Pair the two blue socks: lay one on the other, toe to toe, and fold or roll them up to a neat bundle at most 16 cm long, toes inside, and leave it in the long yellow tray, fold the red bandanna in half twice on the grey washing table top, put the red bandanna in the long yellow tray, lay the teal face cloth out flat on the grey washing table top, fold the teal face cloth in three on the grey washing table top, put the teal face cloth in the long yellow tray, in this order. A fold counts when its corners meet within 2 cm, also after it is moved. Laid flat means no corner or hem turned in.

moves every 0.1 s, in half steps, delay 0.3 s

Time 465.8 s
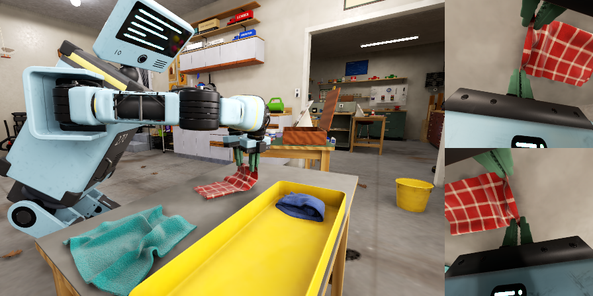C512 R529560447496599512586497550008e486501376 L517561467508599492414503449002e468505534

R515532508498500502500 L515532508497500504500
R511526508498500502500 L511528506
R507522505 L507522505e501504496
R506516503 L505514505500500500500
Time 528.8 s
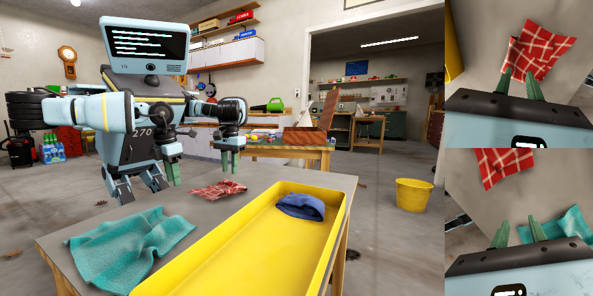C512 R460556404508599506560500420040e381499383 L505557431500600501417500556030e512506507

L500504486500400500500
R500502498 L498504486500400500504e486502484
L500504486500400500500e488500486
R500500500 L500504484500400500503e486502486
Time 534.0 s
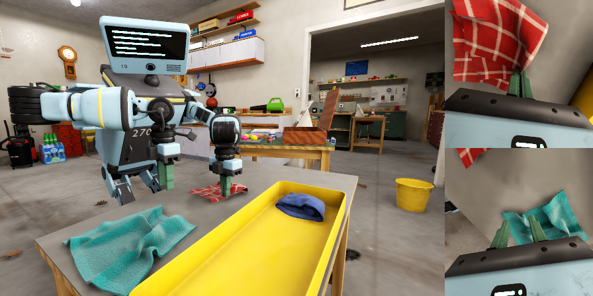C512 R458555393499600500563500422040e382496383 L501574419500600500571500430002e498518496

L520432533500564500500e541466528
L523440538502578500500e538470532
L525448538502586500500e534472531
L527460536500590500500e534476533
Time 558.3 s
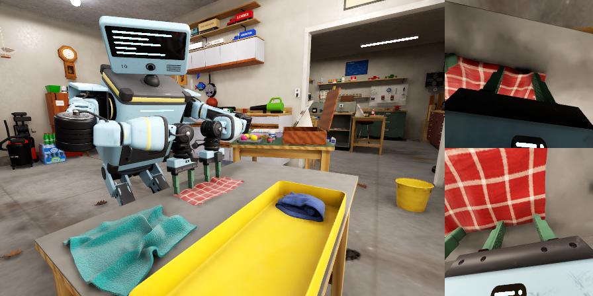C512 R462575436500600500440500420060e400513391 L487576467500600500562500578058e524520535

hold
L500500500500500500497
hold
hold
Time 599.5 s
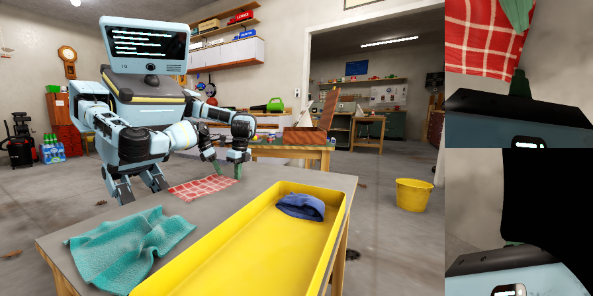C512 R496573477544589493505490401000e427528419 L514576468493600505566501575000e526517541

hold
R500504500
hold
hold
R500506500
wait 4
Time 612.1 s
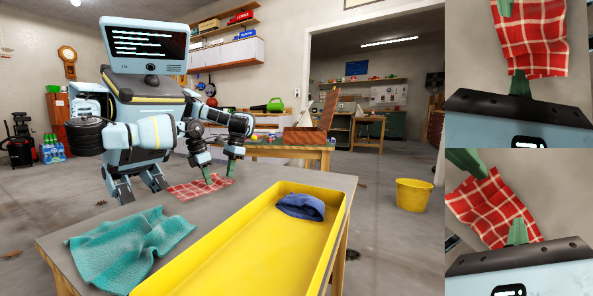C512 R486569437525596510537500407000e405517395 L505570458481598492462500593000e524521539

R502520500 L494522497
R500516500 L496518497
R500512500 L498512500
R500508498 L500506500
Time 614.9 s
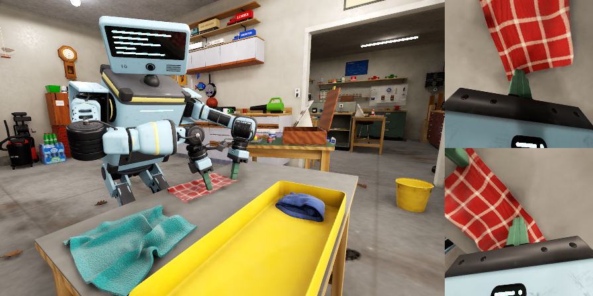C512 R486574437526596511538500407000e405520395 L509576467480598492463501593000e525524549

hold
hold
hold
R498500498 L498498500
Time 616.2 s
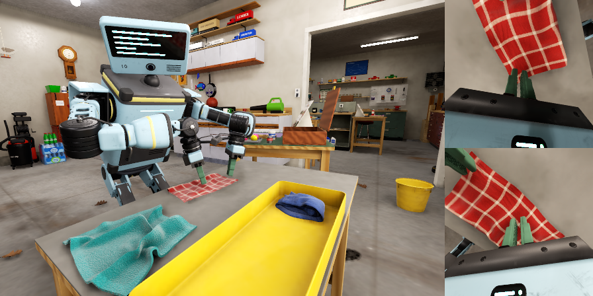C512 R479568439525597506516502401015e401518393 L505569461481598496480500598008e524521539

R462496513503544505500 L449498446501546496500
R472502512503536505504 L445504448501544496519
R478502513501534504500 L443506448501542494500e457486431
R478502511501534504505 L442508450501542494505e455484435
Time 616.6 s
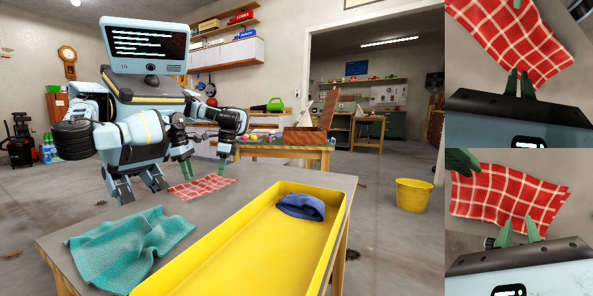C512 R466564443522597498471505404027e398519391 L496565449485599503519499598016e519518522

R480504511504530503500 L444506450499540496500
R481504509504528503500 L450506455501536496500
R485502508502522502500 L462504466500528498500
R491500505500512502500 L477502479500518498500
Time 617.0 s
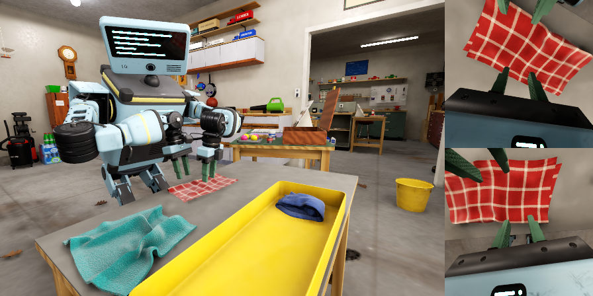C512 R460564445519598494446505416036e398521392 L484566438490599509549497587040e510515507

R497500504500506500500 L490502488498508500500
L497500495498502500503
hold
L500500500500500500500
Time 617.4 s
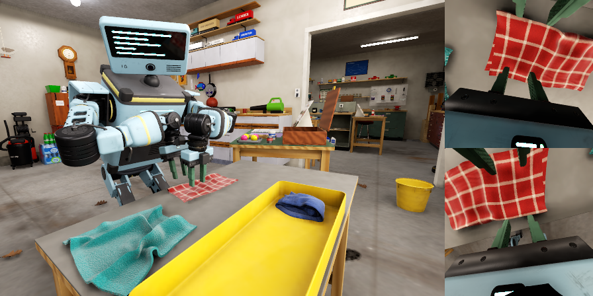C512 R457565447516598493433506426036e399523393 L475567430494599511567496574040e501514497

hold
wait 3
B501498500
B502491500
B504483499
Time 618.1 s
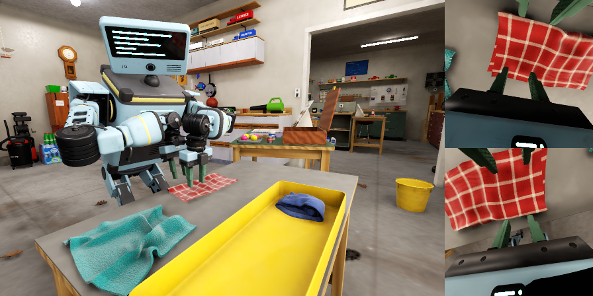C512 R457565447517598493433506426036e399523393 L475567430494599511568496574043e501514497

B505476498
R498502498 B506473498
B505475499
B504480500
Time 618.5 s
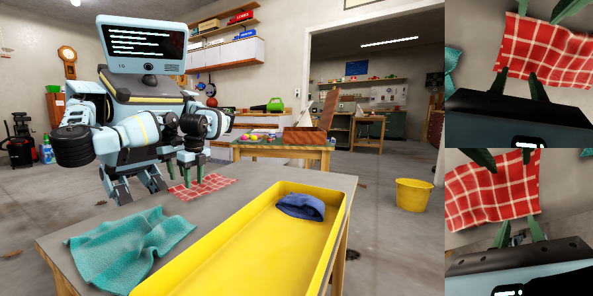C512 R455565443516598493432506426036e397523390 L472567425494599510568496573043e499514494

B502489500
hold
hold
hold
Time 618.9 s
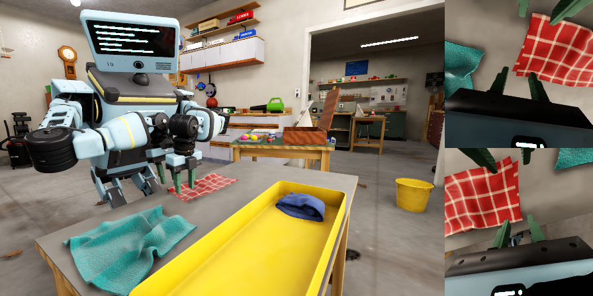C512 R449565433517598493432506427036e391523381 L467567416494599511568496573043e494514484

hold
hold
hold
hold
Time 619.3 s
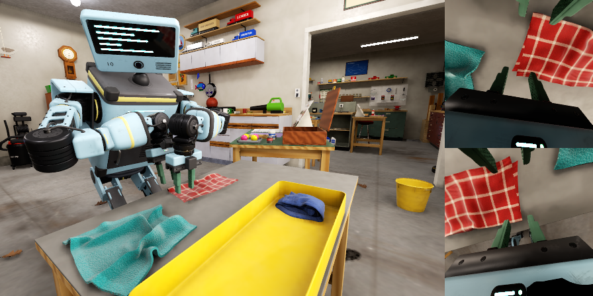C512 R449565434516598493432506427036e390523380 L467567416494599511568496573043e493514483

R504502499496500497494 L498502498498500500491
R508506497493500495477 L495506493498500502471
R515510496489500490500 L493510491496500501500
R519514495486502486487 L490514488494500501480
R519516495484502486500 L489520490494500501500
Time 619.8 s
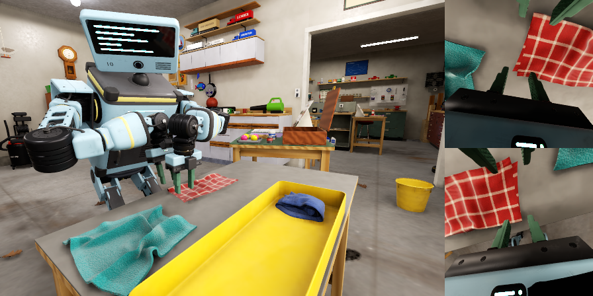C512 R449565434517598492432506427035e391523380 L467567416494599510568497573041e493514483

R517518494486500488495 L491522493496502501495
R513520494491500489500 L495522493
R509522495495500491500 L497522495498500500500
R505520497497500495500 L498520498
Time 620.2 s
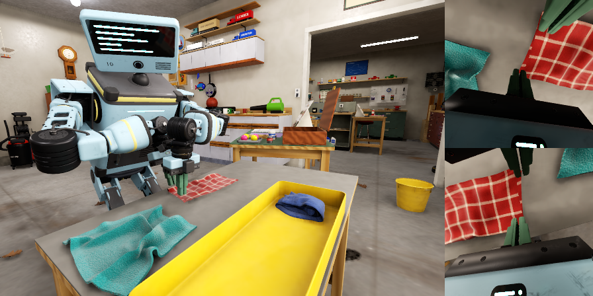C512 R453568432525595482432504427004e393525382 L465570414493600506568500573003e492516483

R504516499 L498514500
R502512500 L500508500
R500508500 L500506500
R500504500
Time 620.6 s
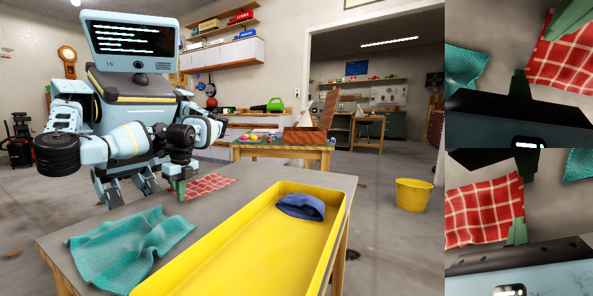C512 R455572431531592477432505427000e392527382 L464575413493600505568501573000e491519483

hold
hold
R500502500500500500500 L500504500
R500504500
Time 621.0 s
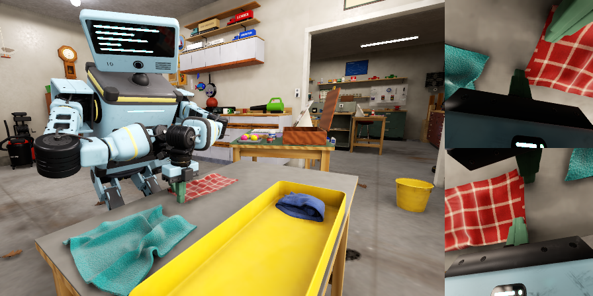C512 R456574432532592477432505426000e392528383 L464576413493600505568501573000e491519483

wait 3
R500504498 L500506500
hold
hold
R498504500 L500504500
R496504501
R492506501
R488506502
R488506502
R490508503
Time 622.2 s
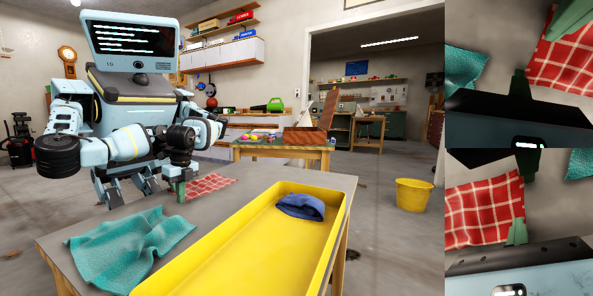C512 R455574432532592477432505426000e392528383 L464576413493600505568501573000e491519483

R492508503
hold
hold
hold
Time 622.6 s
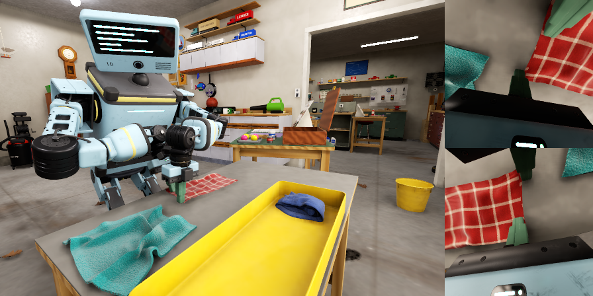C512 R453574432532592477432505427000e391528382 L464576413493600505568501573000e491519483

hold
R496504499 L502500498
R496500501502500502510 L502498498500500500510
R494490501505500505506 L502490500500500498506
R490480503509500507509 L502480502500502498507
R487474504510502512500 L501474504499502496500
R485476506510502514519 L503476508499502494519
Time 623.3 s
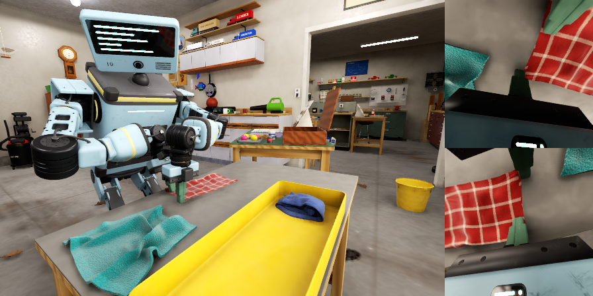C512 R453574432532592477432505427001e391529382 L464576413493600505568501573003e491519483

R487484506510502512500 L507484511499502492500
R489492505509502509512 L507490511499502494512
R492498503507502509500 L505494511499502494500
R491500505505500509504 L505496511499502494505
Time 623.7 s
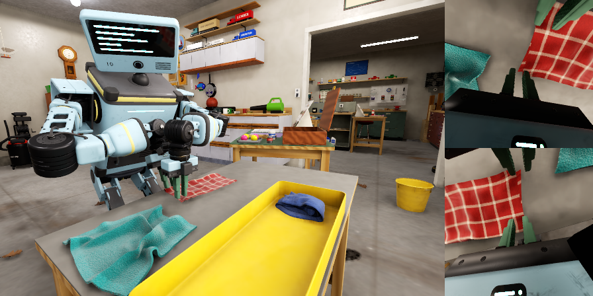C512 R450569433524596484431505428022e390527381 L464571414496600504569499572023e492517483

R494500503503500506500 L505498509
R498500502503502505500 L503498505500500498500
L502500502
hold
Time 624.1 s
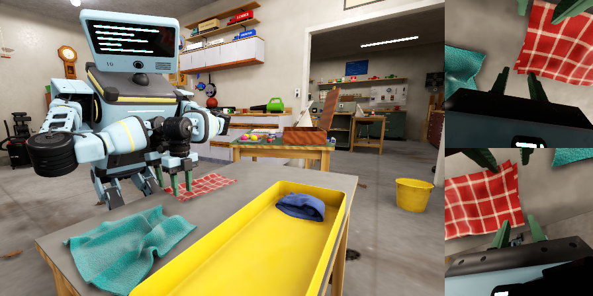C512 R448568434518598489430504428038e390526381 L466570416502600503570496571040e494515485

hold
hold
R498504502 L498502500
R496506501498500498500 L496504501
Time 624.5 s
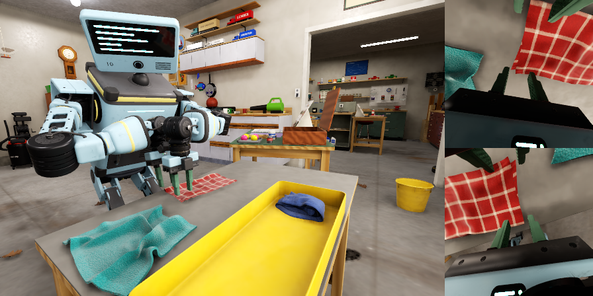C512 R447568434516598490430504429038e390527381 L466569417503600503570496571040e495515485

R496508501496500497500 L494508503502500502500
R496508501496500497500 L492510503
R498508502498500498500 L492510501502500502500
R498506500498500498500 L494506501
R498504500
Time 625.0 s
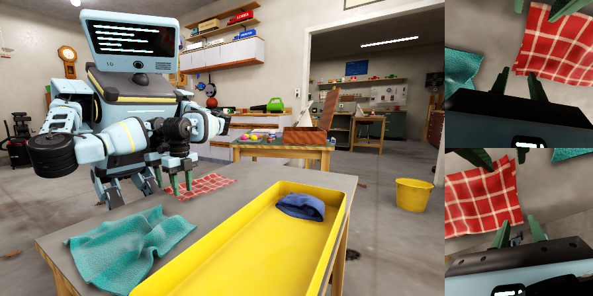C512 R447569435517598489430504429038e390527381 L465570417502600504570496571040e495516485

L500502500
hold
hold
hold
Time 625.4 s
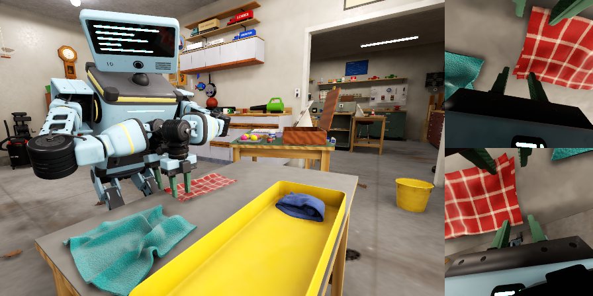C512 R446571435518598487430504429038e390528382 L464572417501600505570496571040e494517485

R500508500 L500506500
R500514500 L500512500
R500514500 L500514500
R500512500 L500514500
R500514500e498500498 L500512500
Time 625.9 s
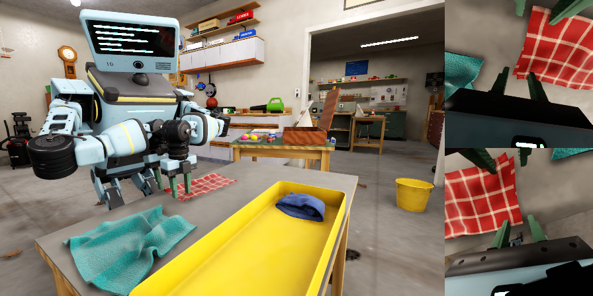C512 R446571435518598487430504429038e389528382 L464572417501600505570496571040e494517485

R498516500 L500510500
L500506500
R500502500
hold
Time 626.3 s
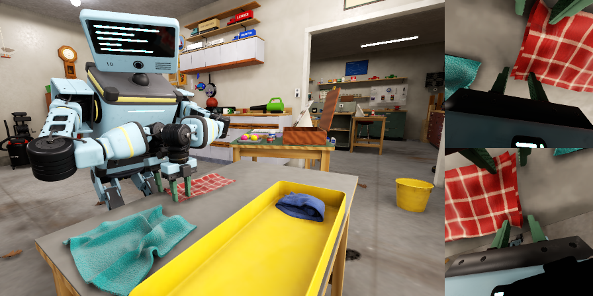C512 R446574435518598488430504429038e389529382 L464575417501600505570496571040e494519485

hold
L500502500
R500504500 L500504500
L500506500
R502506498 L500508500
hold
L500508500502500500500
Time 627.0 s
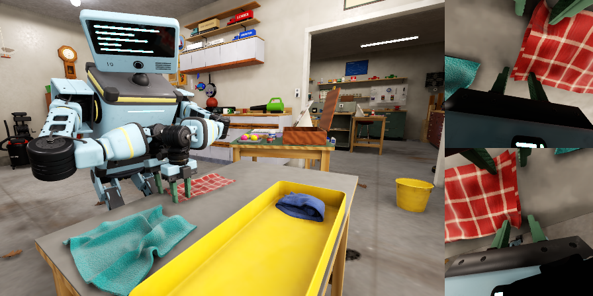C512 R446575435518598487430504429038e389529382 L464576417501600505570496571040e494519485

R502506500500500498492 L502508502502500500492
R504506501 L504508503
R505506505502500498487 L505508505502500500490
R509506505 L507508507
R507506505500500500490 L507508507500500500490
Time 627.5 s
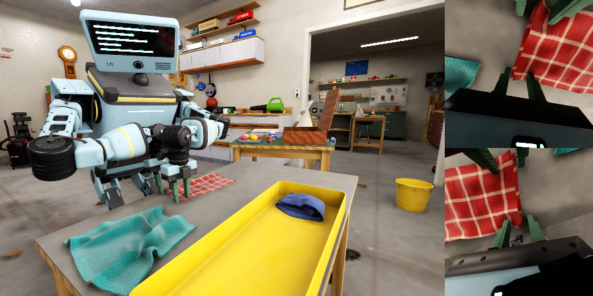C512 R446575435518597487430503429031e389529382 L464576417501600505570496571032e494519485

R509506507500498500490 L509508507500498500490
R507506505500500502496 L507508507500500500495
R507506505500500500500 L507508507502500500500
R505506505500500500495 L507508507
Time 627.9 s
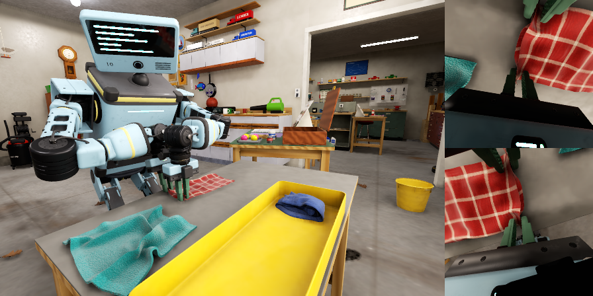C512 R448575436519597487430504429012e390530382 L465576418501600505570496571013e495520486

R505506507 L509508507500500500495
R505506505 L509508507500500500500
R505506505 L507508507
hold
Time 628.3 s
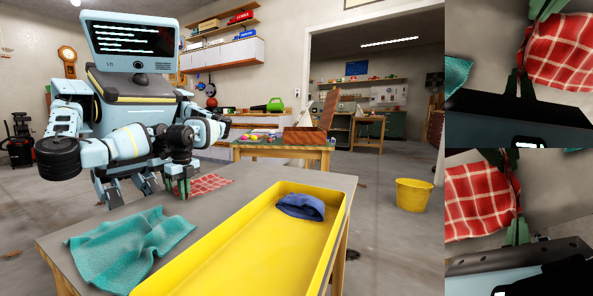C512 R449575437518597487430504429002e392530383 L466576420501600505570496571004e496520487

hold
L502508502502500500490
hold
hold
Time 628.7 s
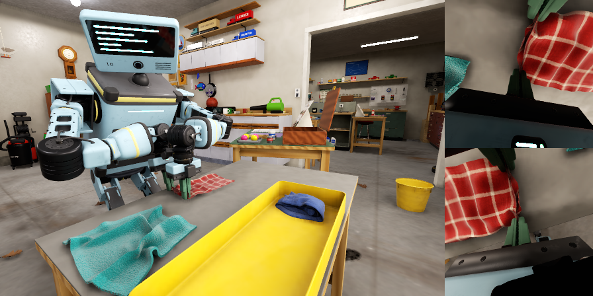C512 R449575438518598487430504429002e393530384 L467576420501600504570496571003e497520488

R502502500500500500497 L502504502500500500504
R504498503 L502498502
R504488503 L504488503
R504476503498500500504 L503476505
R505468507498500502500 L505468505500500502500
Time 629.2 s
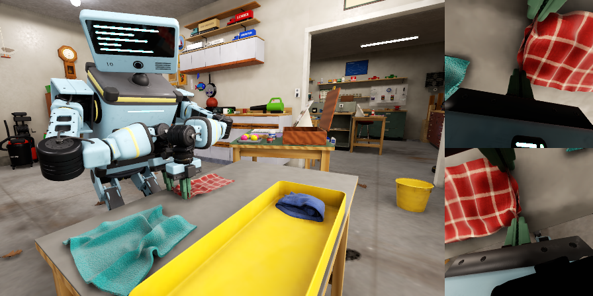C512 R449575438518598487430504429002e393530384 L467576420501600505570496571003e497520489

R507464509497500504500e530464502 L509464507497500504500
R510458514495500505500e544444504 L515460510495500505500
R512458516493502507500e549438509 L516458512493500507500
R514460518491502507500e552438515 L518460515493500509500
